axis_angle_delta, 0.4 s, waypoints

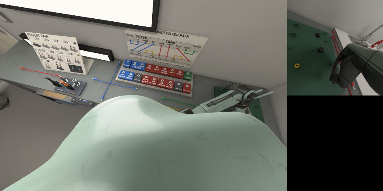R 7 -669 942, 0 0 -100, -95 -31 0, 3, tips 22 38 129, 24 69 131, 8 52 85, -13 49 76. Base. Camera 85 -21 1641, 38 -14 -91, -34 -94 0

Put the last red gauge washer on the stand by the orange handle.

position: 8.7 8.1 1.6; rotation: 0.02 -0.01 1.00 22.7; gripper: 0.0; thumb: 0.0 0.2 -0.1; index: 0.0 -0.3 -0.1; middle: 0.0 0.0 0.0; ring: 0.0 0.0 0.1
base: 0.0 0.0 0.0
